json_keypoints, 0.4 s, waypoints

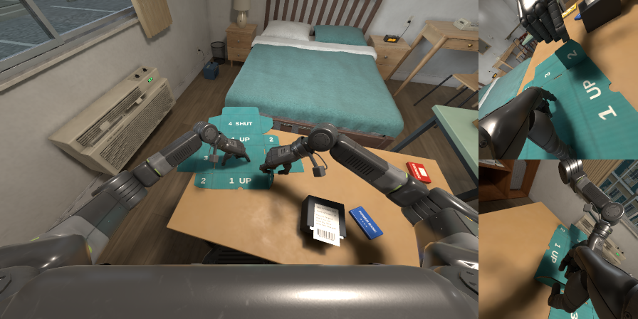R 374 -130 885, 0 0 -100, 9 100 0, 14, tips 17 26 106, 18 66 107, 6 44 73, -10 40 65, -21 40 59. L 475 11 813, 1 -1 -100, -16 99 -1, 73, tips 15 14 122, 15 -104 124, 6 -44 75, -10 -40 66, -21 -39 60. Base. Head 0 54. Camera 70 -1 1410, 57 0 -82, 0 -100 0
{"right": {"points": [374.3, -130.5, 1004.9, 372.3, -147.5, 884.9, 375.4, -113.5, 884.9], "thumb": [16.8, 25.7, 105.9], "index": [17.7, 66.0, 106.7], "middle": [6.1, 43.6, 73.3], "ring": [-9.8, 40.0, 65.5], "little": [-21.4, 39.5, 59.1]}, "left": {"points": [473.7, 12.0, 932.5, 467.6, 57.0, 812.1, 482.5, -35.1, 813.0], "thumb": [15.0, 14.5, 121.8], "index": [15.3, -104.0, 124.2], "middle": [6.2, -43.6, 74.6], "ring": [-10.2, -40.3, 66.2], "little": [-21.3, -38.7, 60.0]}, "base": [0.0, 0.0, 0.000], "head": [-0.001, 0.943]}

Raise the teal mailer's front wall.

{"right": {"points": [375.1, -130.7, 1004.2, 373.0, -148.1, 884.2, 376.3, -113.2, 884.2], "thumb": [17.4, 26.7, 106.8], "index": [17.1, 67.6, 108.3], "middle": [6.0, 43.7, 73.7], "ring": [-9.9, 39.9, 65.6], "little": [-21.2, 39.6, 58.8]}, "left": {"points": [472.0, 14.2, 917.8, 466.1, 52.9, 797.9, 478.7, -24.0, 797.8], "thumb": [14.6, 7.9, 123.1], "index": [16.1, -91.3, 127.3], "middle": [6.3, -43.6, 74.9], "ring": [-10.2, -40.5, 66.1], "little": [-20.7, -38.7, 60.3]}, "base": [0.1, 0.2, 0.000]}
